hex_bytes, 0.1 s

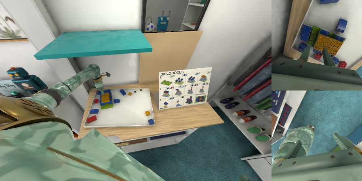R 387 651 -75, 0 100 0, 86 0 -51, 110. L -277 555 511, 1 100 1, 35 1 -94, 41. Base. Head 31 47. Camera 646, 0 73 68, 100 0 0

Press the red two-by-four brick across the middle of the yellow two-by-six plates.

8008008008008008000007558F38277FF7FA7DDA0D800800800800800
